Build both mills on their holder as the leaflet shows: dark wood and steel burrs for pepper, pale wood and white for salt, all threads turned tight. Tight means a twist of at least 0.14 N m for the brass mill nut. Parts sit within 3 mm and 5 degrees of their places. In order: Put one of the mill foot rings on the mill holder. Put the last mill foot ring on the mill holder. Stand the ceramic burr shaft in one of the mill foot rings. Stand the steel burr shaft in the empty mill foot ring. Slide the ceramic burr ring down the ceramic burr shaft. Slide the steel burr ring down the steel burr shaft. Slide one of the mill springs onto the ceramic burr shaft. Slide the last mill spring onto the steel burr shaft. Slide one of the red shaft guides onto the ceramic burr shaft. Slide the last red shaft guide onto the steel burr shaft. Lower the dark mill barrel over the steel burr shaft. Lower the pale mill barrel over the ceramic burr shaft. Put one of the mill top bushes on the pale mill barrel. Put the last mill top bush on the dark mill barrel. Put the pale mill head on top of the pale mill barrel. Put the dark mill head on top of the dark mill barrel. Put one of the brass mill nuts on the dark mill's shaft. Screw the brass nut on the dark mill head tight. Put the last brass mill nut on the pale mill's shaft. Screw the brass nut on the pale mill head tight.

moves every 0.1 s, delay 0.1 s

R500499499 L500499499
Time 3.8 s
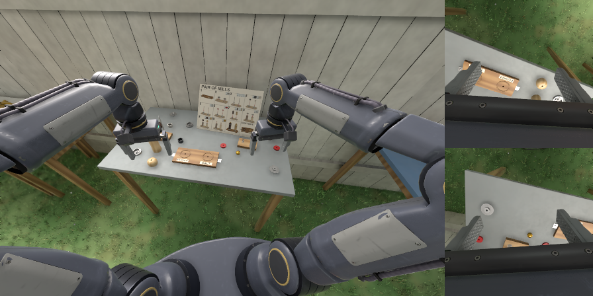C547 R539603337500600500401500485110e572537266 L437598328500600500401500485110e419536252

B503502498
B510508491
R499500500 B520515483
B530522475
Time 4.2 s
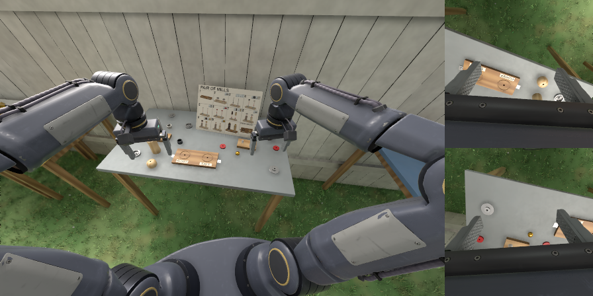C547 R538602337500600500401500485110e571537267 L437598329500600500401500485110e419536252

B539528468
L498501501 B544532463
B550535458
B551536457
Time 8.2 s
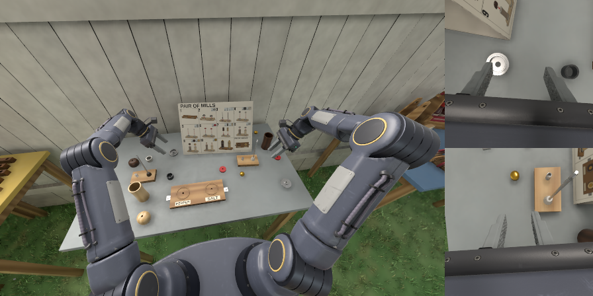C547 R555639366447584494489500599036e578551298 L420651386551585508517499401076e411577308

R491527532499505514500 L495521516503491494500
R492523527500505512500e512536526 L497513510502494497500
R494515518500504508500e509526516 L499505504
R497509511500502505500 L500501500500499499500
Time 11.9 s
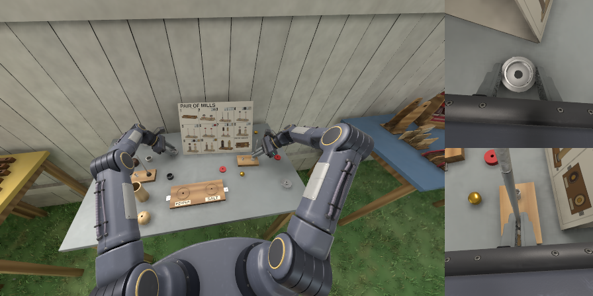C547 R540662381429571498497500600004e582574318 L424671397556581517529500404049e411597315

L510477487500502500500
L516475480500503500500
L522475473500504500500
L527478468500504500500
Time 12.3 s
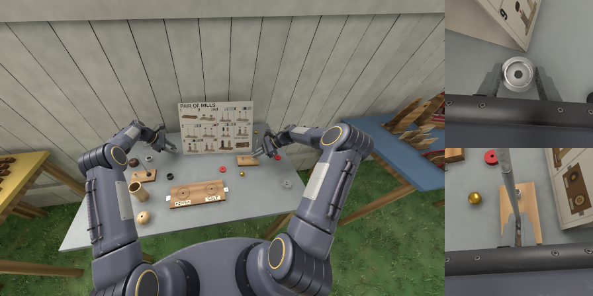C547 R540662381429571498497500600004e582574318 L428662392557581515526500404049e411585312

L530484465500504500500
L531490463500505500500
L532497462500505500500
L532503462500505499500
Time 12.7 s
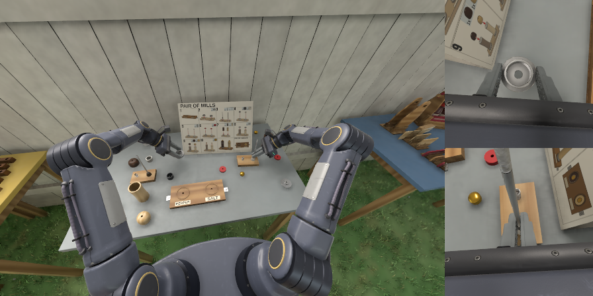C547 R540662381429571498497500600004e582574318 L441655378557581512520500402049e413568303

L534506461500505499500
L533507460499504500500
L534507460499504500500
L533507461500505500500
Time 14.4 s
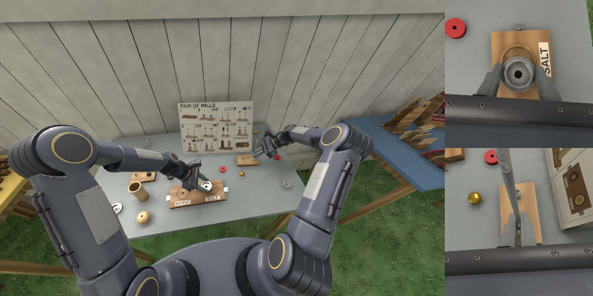C547 R540662381429571498497500600004e582574318 L479663335559581501502500400049e419554292

L512502500
L512503500
L508504499
L504504499
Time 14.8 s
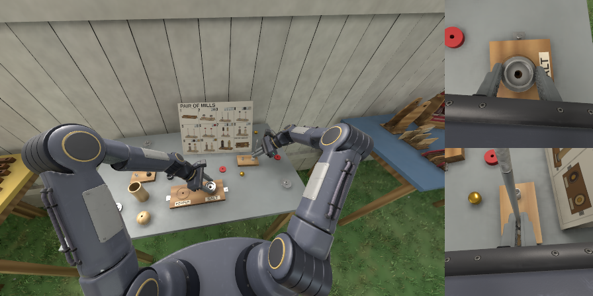C547 R540662381429571498497500600004e582574318 L485664335559581501502500400049e422555294

L501503499
L500503499
L499503499
L499503499
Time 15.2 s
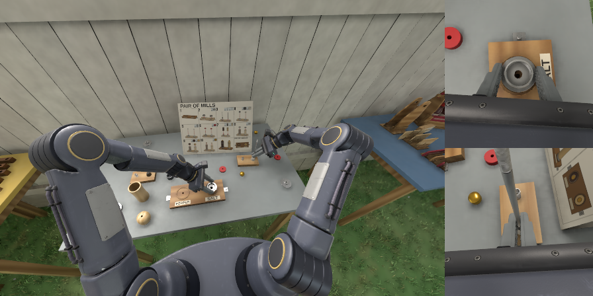C547 R540662381429571498497500600004e582574318 L485666335559581501502500400049e422556296

L499502499
L500502499
L500502499
hold
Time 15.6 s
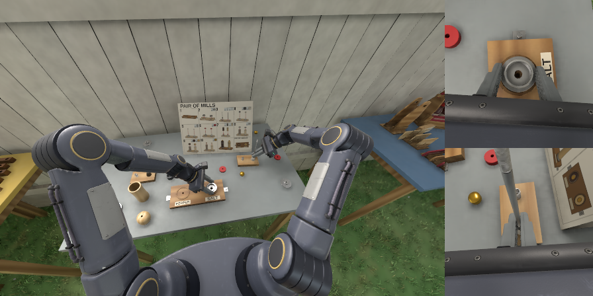C547 R540662381429571498497500600004e582574318 L485668335559581501502500400049e422557297

hold
hold
L499499499500500500517
hold
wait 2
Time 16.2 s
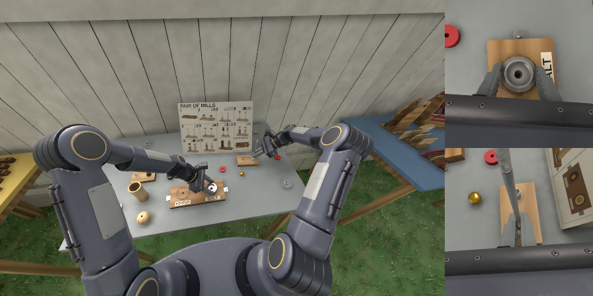C547 R540662381429571498497500600004e582574318 L485668335559581501502500400056e422557297

hold
hold
L499498499
L497495499
L494489498
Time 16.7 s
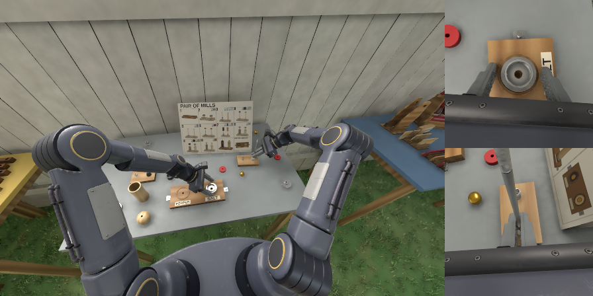C547 R540662381429571498497500600004e582574318 L485667335559581501502500400066e422557297

L489482498
L481478496500500500510
L471477494
L462479492
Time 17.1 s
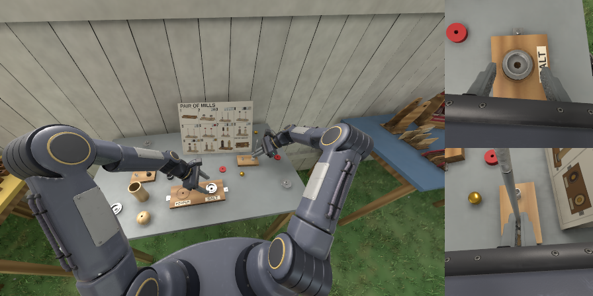C547 R540662381429571498497500600004e582574318 L479659334559581501502500400066e420552290

L454480490
L451481488
L449481488
L449482488
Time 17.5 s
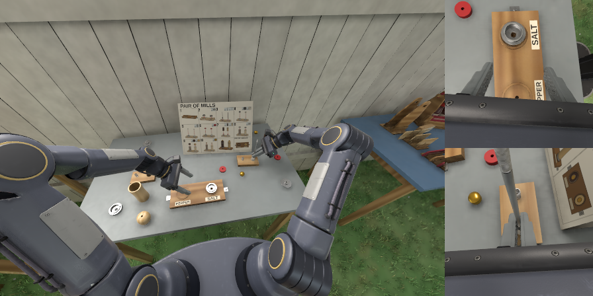C547 R540662381429571498497500600004e582574318 L459651330559581502503500400076e414547278

L449482488
L450482488
L449482488
L449482489
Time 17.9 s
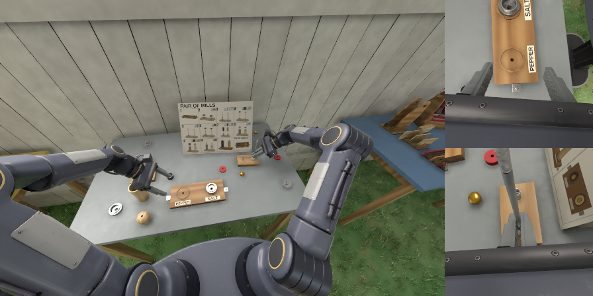C547 R540662381429571498497500600004e582574319 L436643325559580502502500400076e409544266

L449482489
L449482488
L451483488
L450487488
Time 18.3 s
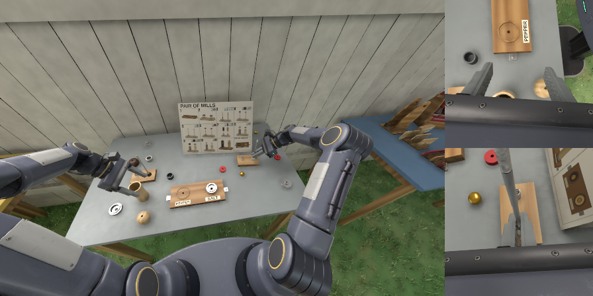C547 R540662381429571498497500600004e582574319 L414635320559581502502500400076e407543260

L452496489
L455509490
L460523491
L462533491
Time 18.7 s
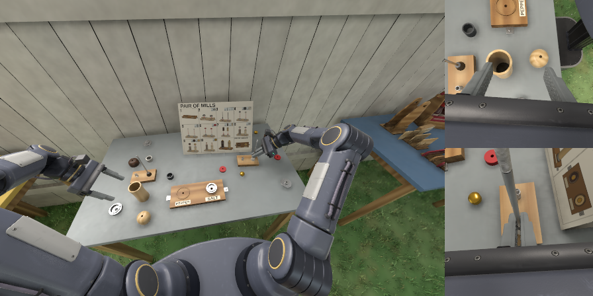C547 R540662381429571498497500600004e582574319 L394636316559580501502500400076e402546262

L462539491500500501500
L464538491
L468534492
L475528493
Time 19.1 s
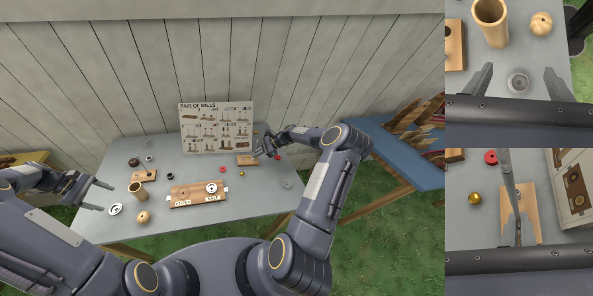C547 R540662381429571498497500600004e582574319 L378652312559581501502500400076e393556270

L483519495
L491511497
hold
L500500499
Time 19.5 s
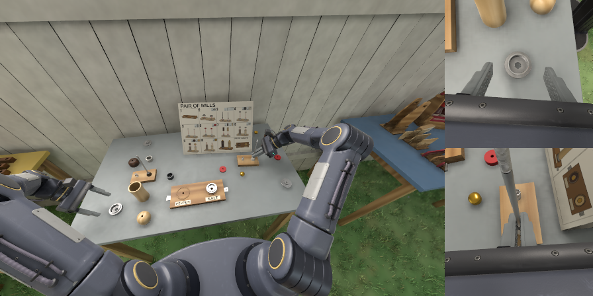C547 R540662381429571498497500600004e582574319 L371660311559581501502500400076e387564273

hold
hold
L503504500
L507510500
L510516499
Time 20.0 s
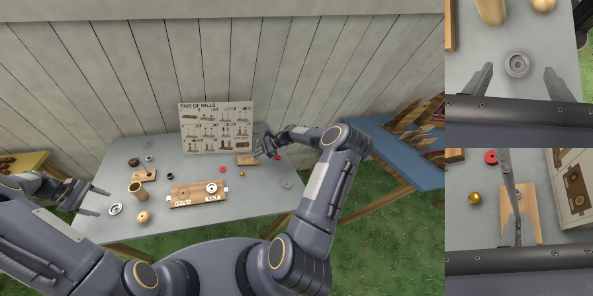C547 R540662381429571498497500600004e582574319 L371660311559581501502500400076e387564274

L512520499
L512520499
L509515499
L506510499
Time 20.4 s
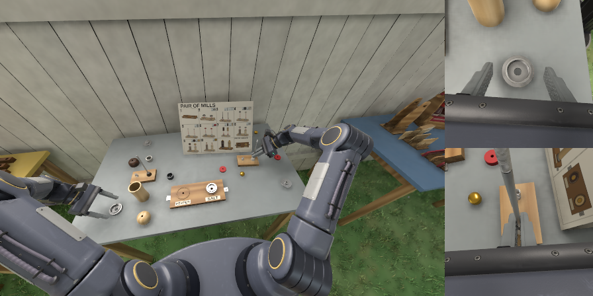C547 R540662381429571498497500600004e582574319 L376669311559581501502500400076e386566275

L504506499
L502503499
hold
hold
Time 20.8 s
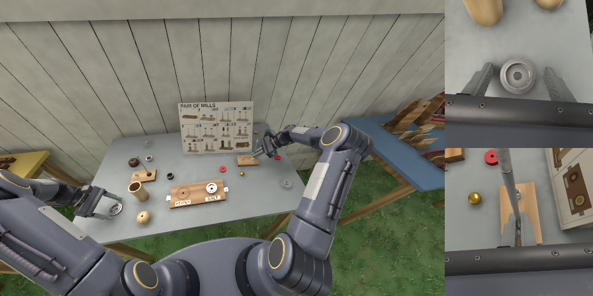C547 R540662381429571498497500600004e582574319 L378672311559581501502500400076e386567276

L500499499500500500467
hold
hold
hold
hold
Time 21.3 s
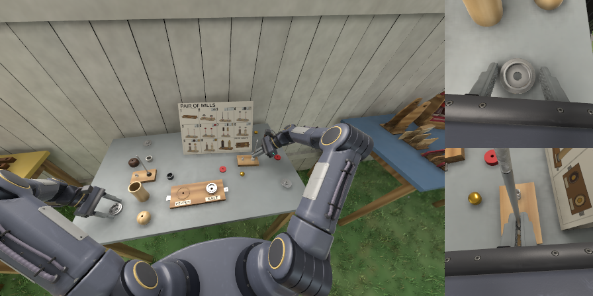C547 R540662381429571498497500600004e582574319 L378672310559581501502500400054e385567276

hold
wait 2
L500496500500500500490
L501492499
L503485498
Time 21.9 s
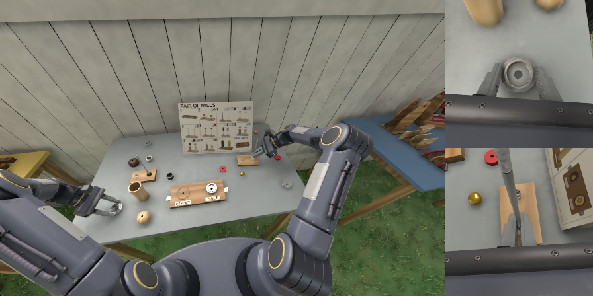C547 R540662381429571498497500600004e582574318 L378671311559581501502500400049e386567276

L505479497
L511472494
L519467490
L526464487
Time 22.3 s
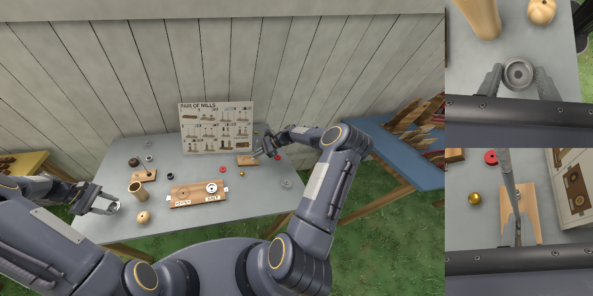C547 R540662381429571498497500600004e582574318 L381661309559581501502500400049e389561272

L531463485
L534465486
L536469490
L540476496
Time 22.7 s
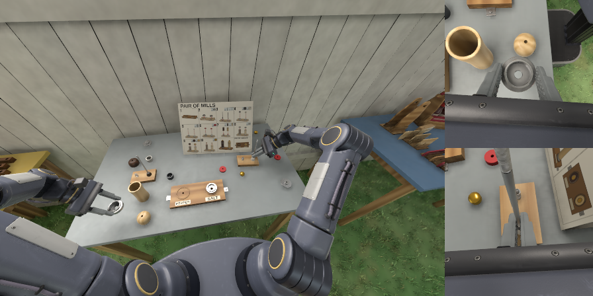C547 R540662381429571498497500600004e582574319 L395646304558581502502500400049e399548262

L543485501
L546492507
L547497511
L549501514
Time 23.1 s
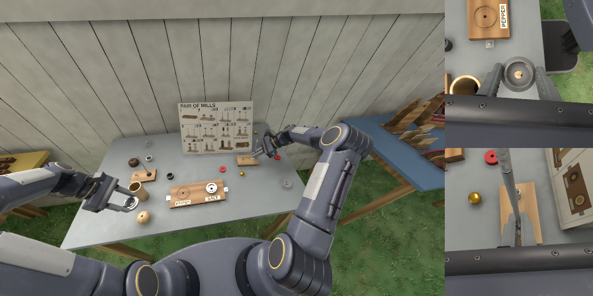C547 R540662381429571498497500600004e582574319 L414641305559581501502500400049e407541253

L546505516
L538512519
L533520523
L527527527
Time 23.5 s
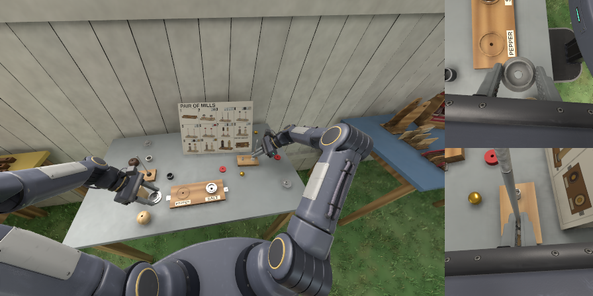C547 R540662381429571498497500600004e582574319 L433645313559581501502500400049e409541257

L522531528e491518541
L518532527
L515528524
L511520517
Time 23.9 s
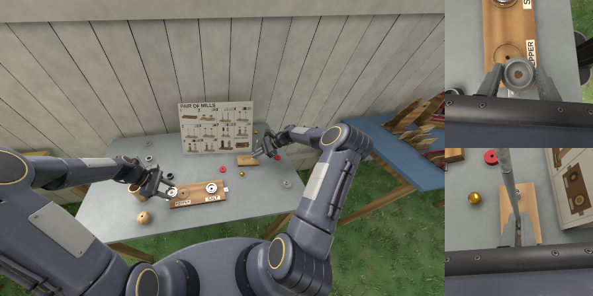C547 R540662381429571498497500600004e582574319 L442658325559581501502499400049e406548274

L506512510
L502505504
hold
hold
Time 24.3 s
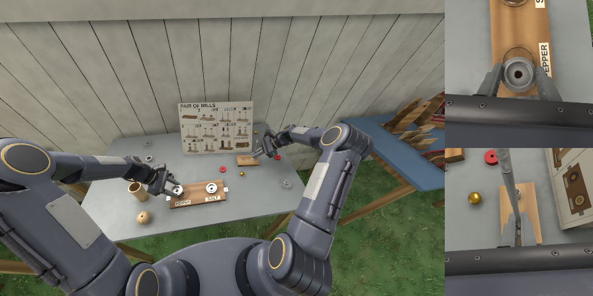C547 R540662381429571498497500600004e582574318 L445663329559581501502500400049e406553281

L505501499
L510502499
L513503500
L512503500
L508504499
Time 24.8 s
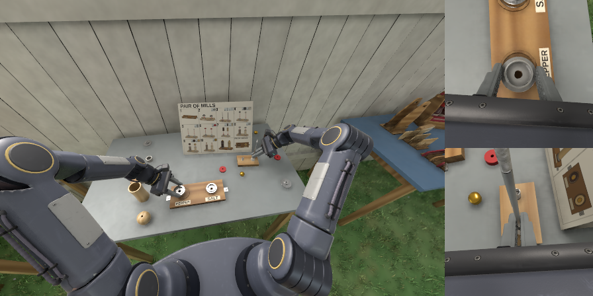C547 R540662381429571498497500600004e582574319 L448664329559581501502500400049e407553283

L504504499
L502503499
L500503499
L499503499
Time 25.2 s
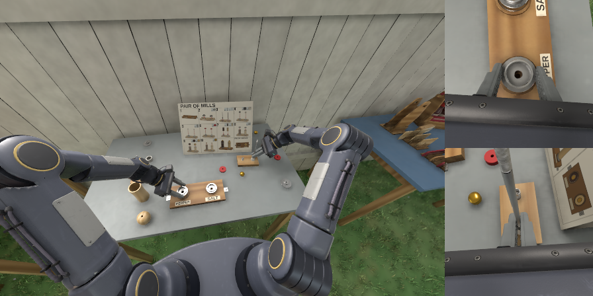C547 R540662381429571498497500600004e582574319 L451666329559581501502500400049e407554284

L499503499
L500502499
L500502499
L500502499
